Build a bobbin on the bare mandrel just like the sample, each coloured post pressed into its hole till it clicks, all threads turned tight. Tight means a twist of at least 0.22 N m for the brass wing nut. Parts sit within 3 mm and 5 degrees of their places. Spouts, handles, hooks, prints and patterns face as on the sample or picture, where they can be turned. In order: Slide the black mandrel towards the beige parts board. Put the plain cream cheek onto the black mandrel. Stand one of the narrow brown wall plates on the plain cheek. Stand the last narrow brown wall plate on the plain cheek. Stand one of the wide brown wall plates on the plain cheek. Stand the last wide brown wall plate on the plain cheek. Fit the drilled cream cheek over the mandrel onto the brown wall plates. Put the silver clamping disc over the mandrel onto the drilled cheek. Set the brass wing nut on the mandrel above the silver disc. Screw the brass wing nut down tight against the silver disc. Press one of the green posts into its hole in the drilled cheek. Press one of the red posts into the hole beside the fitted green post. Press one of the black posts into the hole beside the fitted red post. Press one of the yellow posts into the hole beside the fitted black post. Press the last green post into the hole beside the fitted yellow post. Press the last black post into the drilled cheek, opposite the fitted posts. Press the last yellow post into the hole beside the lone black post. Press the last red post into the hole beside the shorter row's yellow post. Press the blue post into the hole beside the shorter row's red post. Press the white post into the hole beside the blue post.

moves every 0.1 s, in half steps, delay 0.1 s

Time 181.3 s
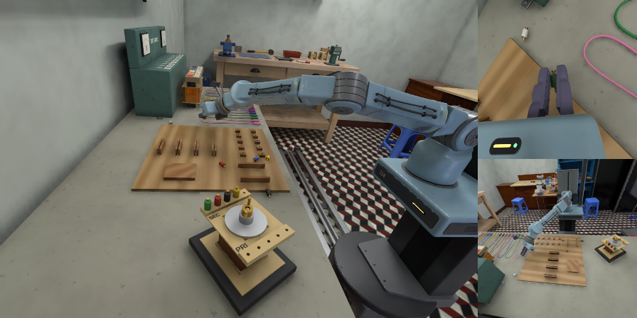C530 R471584468425556534553520583010e577535409

R510494486506508517500e504504458
R510496488506508517500e505522449
R510496488506506517500e503542444
R510492486506506517500e504548443
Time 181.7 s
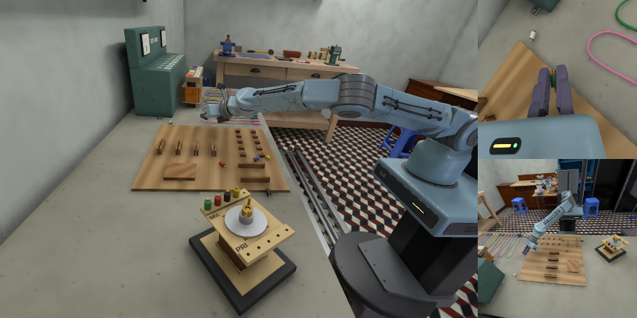C530 R473583465420545540554524581010e578536400

R508492486505506519500e508554446
R509492484504510518500
R515496482506522511500
R520498480507538506500
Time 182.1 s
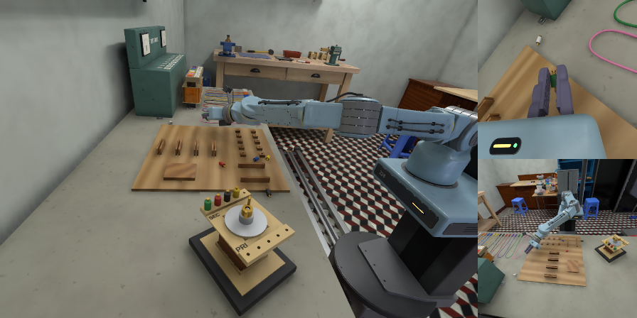C530 R475581462417533546555528579010e579546388

R524500478506544504500
R526500478504544499500
R525504480495540487500e501446519
R521508482487538477500
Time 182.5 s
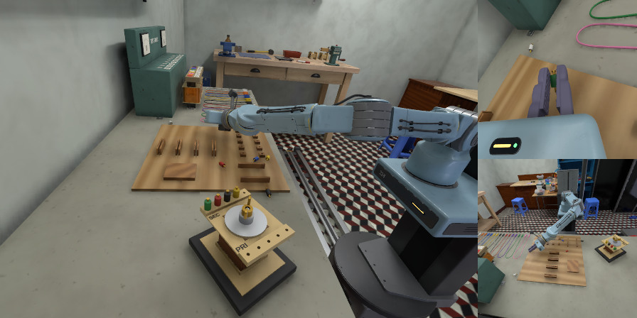C530 R480581457434529570575526560010e581543383

R521508482484536474500
R521506482481532471500
R520510484472524466500
R519514487469518462500
